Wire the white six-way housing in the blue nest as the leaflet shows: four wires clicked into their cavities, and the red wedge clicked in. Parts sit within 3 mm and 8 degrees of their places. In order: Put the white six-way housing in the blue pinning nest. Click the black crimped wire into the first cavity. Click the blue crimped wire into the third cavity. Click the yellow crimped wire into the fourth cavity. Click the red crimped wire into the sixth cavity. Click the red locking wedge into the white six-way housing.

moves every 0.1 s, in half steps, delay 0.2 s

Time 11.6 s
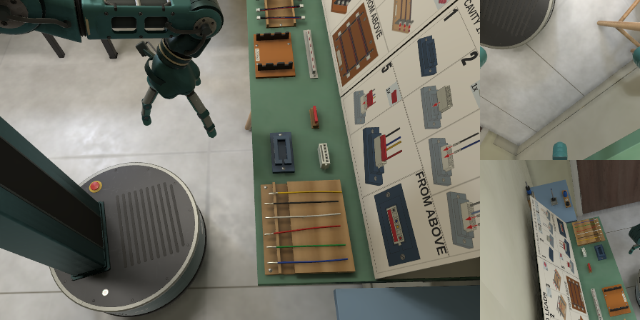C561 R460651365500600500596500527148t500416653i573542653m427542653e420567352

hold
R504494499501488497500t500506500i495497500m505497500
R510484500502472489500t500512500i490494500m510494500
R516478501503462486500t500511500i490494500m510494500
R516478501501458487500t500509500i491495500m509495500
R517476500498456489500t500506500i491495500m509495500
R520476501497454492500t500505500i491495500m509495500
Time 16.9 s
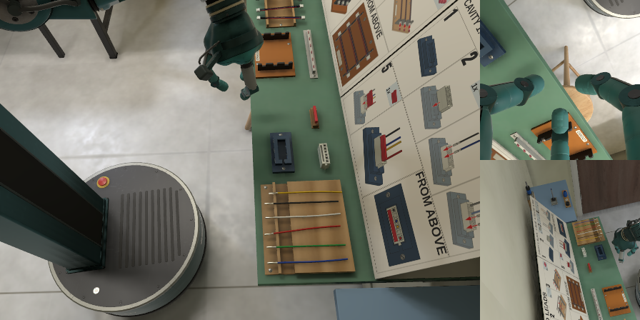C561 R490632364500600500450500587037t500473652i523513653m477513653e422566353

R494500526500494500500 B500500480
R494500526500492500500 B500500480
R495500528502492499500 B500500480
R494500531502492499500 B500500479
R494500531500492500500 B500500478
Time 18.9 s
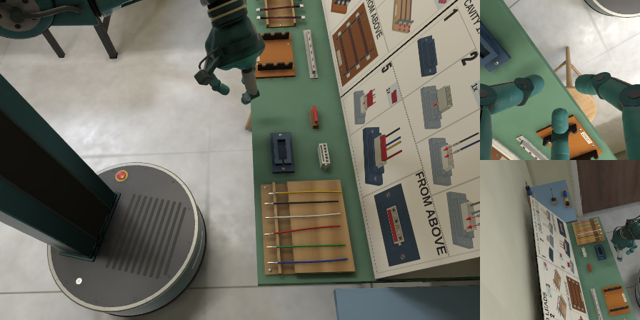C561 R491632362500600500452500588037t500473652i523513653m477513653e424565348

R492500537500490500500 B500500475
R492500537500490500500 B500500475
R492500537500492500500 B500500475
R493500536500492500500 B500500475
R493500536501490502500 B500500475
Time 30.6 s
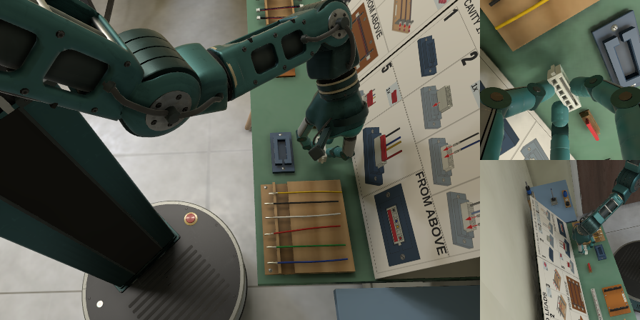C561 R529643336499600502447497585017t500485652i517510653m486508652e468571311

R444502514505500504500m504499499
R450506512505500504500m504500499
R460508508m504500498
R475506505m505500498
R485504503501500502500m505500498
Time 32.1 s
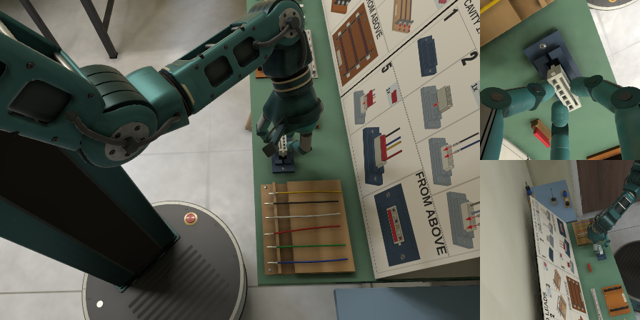C561 R513644340495600507446491584017t500485652i517510653m486508652e458576307

R501508497503500501500i493495497m505500498
R501504494i493495497m505500498
R502502492498500501500i493495497m504500499
R501504497493500500500i493495497m504500499
R499506503487500499500i493495497m504500499
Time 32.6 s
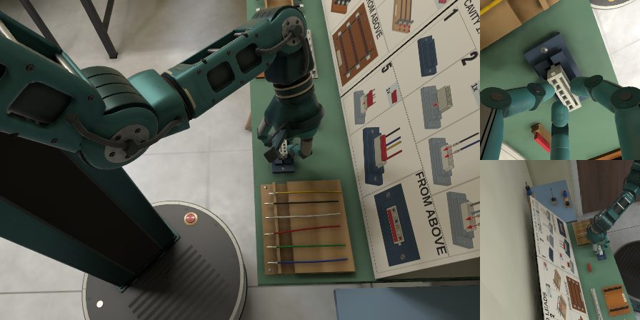C561 R513646338494600508446490584017t500485652i517510653m486508652e458576306

R501508504490500500500i493495497m505500498
R499510503496500501500i493495497m505500498
Ri493495497m505500498
Ri493495497m504500499
Ri493495497m504500499
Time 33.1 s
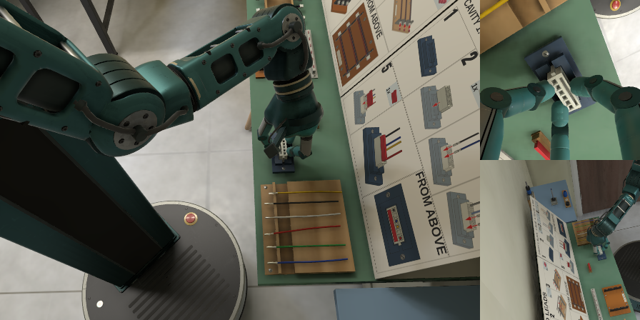C561 R513648339494600501446496584017t500485652i517510653m486508652e460575309

Ri493495497m504500499
Rt500501500i495496498m503500499
Ri498499500m501500500
R500500500t500499500i501500500m499500500
Rt500498500i501501500m499501500
Rt500497500i501501500m498501500
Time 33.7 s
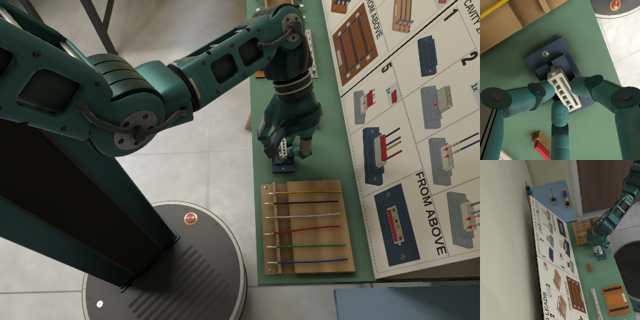C561 R513648339494600502446496584018t500485652i518511654m486508653e460575309

Rt500497500i502501500m497502500
Rt500493500i504503499m494503500
Rt500488500i507504498m492505500
Rt500488500i504502499
Rt500490500i501501499
Rt500496500
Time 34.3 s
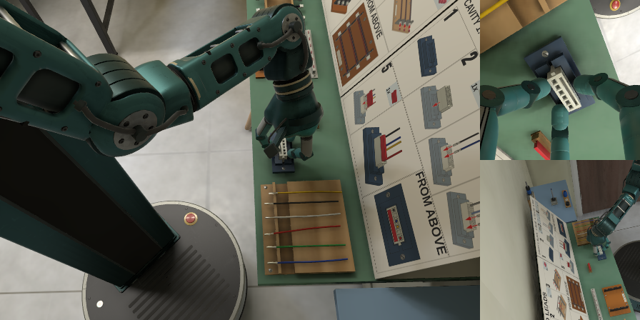C561 R513648339494600502446496584034t500476652i524514653m479512652e460575309

Rt500502500i499499500
hold
R500498500
R500496500t500502500
R500488500
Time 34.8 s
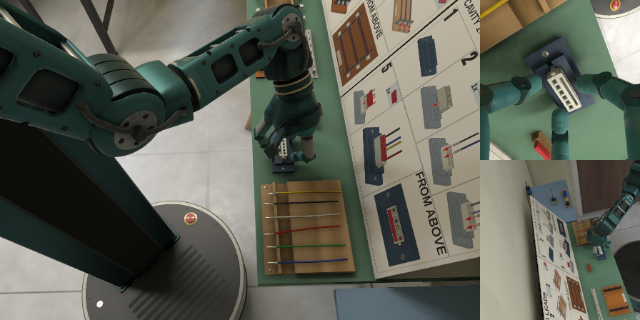C561 R513648339494600502446496584038t500472652i524514652m477513652e460575309

R500482500
R500482500
R499486498
hold
hold
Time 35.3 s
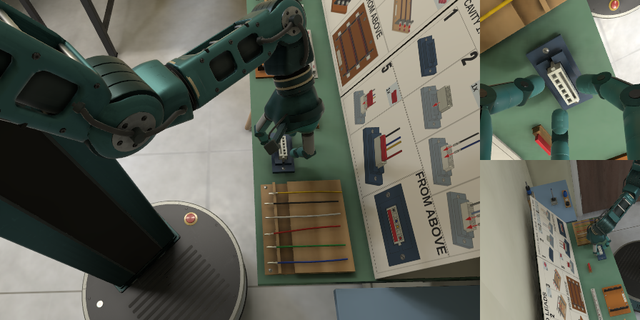C561 R513644339494600502446496584037t500473652i523513652m477514652e459575309

R500500500
hold
R502498496499500503500t500501501i498499500m502499500
R505486472502500518500t500507501i493496500m507496500
R508476448504500534500t500511500i490494500m510494500
R512482433504500538500t500512500i490494500m511494500
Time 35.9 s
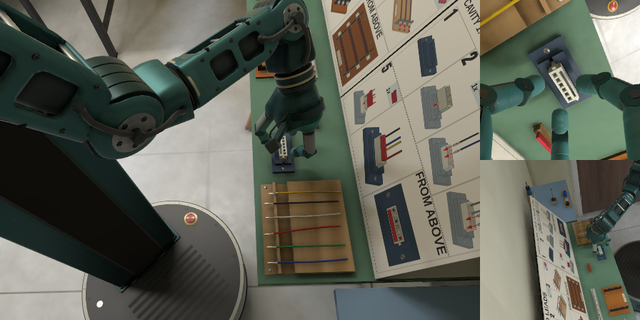C561 R514642336489599502447492584034t500475653i522512652m478513653e461575308

R513496428506498540500t500504498i496498498m504497498
R514504425504498541500t500501500i498499500m502499500
R512506426503500539500t500501499i498499499m502499499
R507510437502500535500t500504499i496497499m504497499
R502514450503498529500t500501500i499499500m501499500
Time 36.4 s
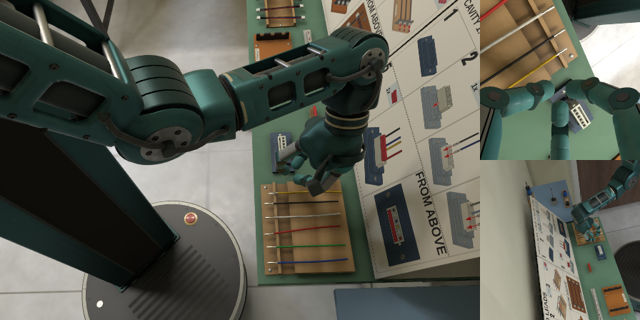C561 R516641317452588506454469583014t500485652i513508652m487508652e476569304

R496516469502498521500i499499500m501499500
R490516490500500514500t500501500i498499499m502499499
R490510500t500499500i501500500m499500500
R496504501499500503500t500502499i497499499m503498499
hold
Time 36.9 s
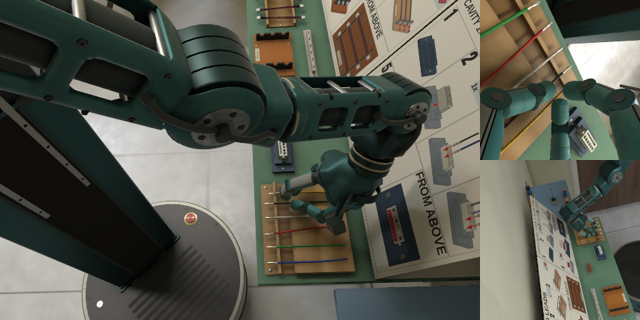C561 R514644310437577507460459582008t500487652i510506651m490506651e488561303

R500500500
hold
Rt500498501i502501501m498501501
Rt500501500i499500500m501499500
hold
Rt500503499i497498498m503498498
Rt500499501i501501501m498501501
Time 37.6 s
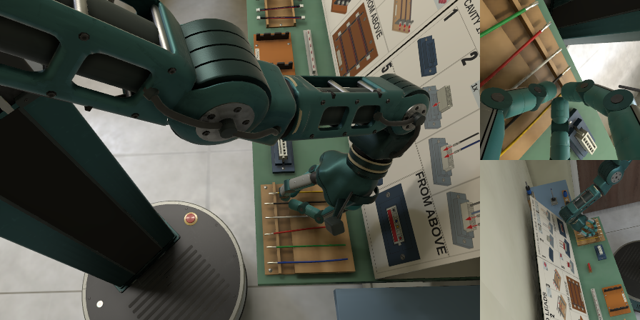C561 R514644310436577507460459582002t500489651i508505650m493504650e489560303

Ri503502502m496502502
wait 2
R487512499507500493500
R473524496516500484500
R469524494516502484500
R483516497
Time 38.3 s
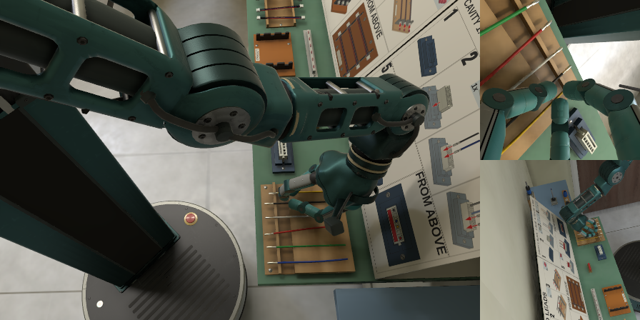C561 R513646310439579510459458581009t500487652i511506652m489506653e480567300

R496512501
R501510502
hold
hold
Rt500499501
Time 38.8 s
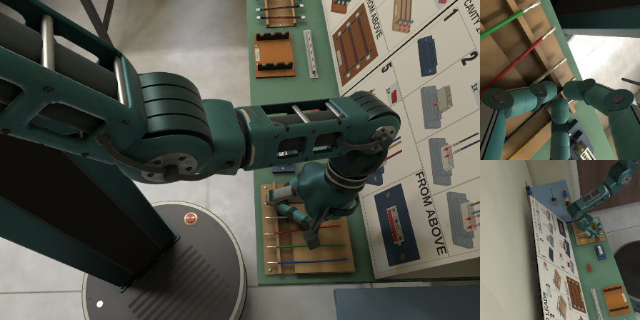C561 R510650310443581515457456579008t500488652i511506652m490506652e476570298

Rt500503501i496498500m503498500
hold
Rt500505500i495497500m504498500
Rt500501499i499499499m501500499
Rt500502498i496498497m503498498
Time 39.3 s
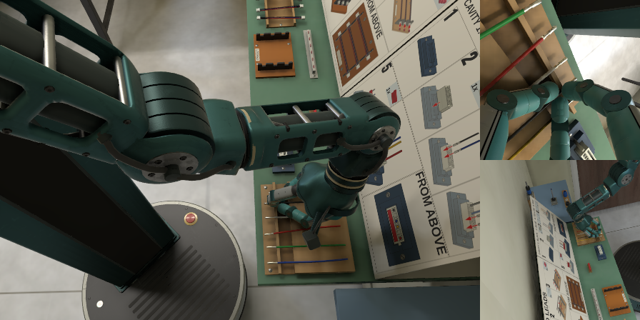C561 R510650310444581515457456579004t500490653i509505653m491505653e476570298

hold
Rt500502499i498499498
hold
hold
R500496500
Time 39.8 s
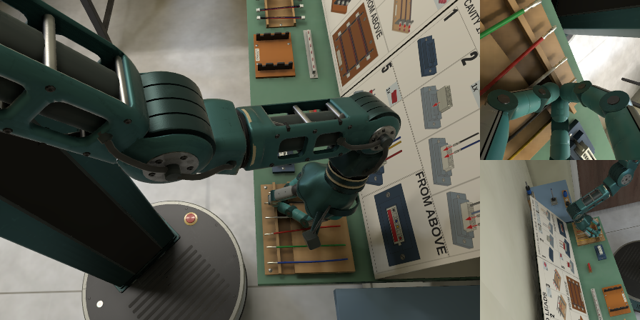C561 R510650310444581515457456579002t500490652i508504651m492505652e476570298

R500490500
R500484500
R500484500
R500486500
R500490500
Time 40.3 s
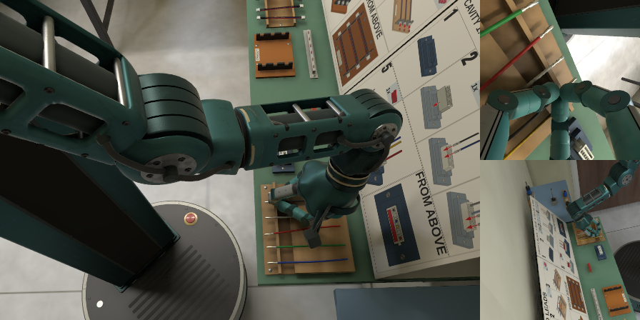C561 R510648310444581515457456579002t500490652i508504651m492505652e475571298

R500494500
hold
hold
R503486501500496490500
R505474504502494479500
